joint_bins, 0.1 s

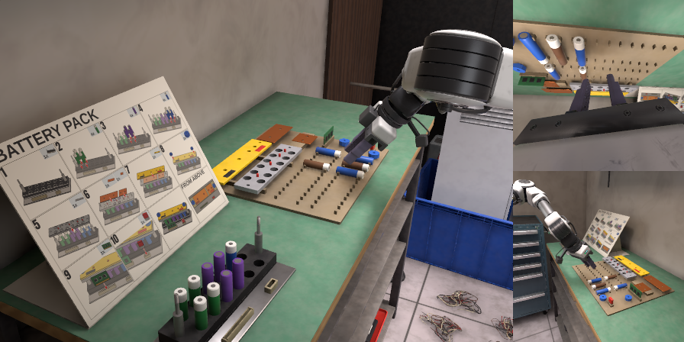R joints -48 108 100 138 125 72 66, 680 -108 84, 60 -2 -80, -17 97 -15, 31. Torso joints 619. Base. Camera 503 918 557, 33 -83 -45, -93 -37 0

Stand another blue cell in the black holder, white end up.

135 128 131 127 129 128 138 72 128 128 128 128
